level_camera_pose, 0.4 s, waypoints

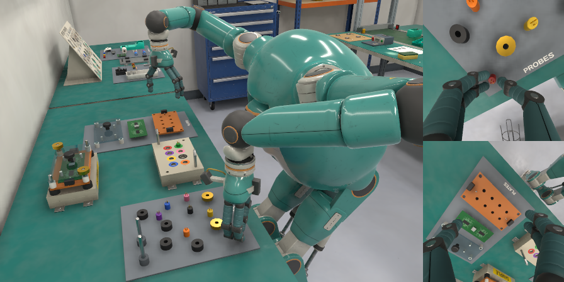R -185 407 1176, 0 100 0, 87 0 -49, 110, tips 0 -64 146, 12 63 147, -12 63 147. L 36 519 573, -3 100 -6, 41 6 91, 13, tips 0 15 146, 12 -15 146, -12 -15 147. Base. Camera 1347, -2 46 89, 100 5 0
R454602544500600500587500451110t500500500i500500500m500500500 L509630393497600494541506591013t500500500i500500500m500500500 B500500500

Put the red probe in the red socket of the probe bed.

R454602544500600500587500450110 L509631393497600494541507591003t500493498i500504500m500505499
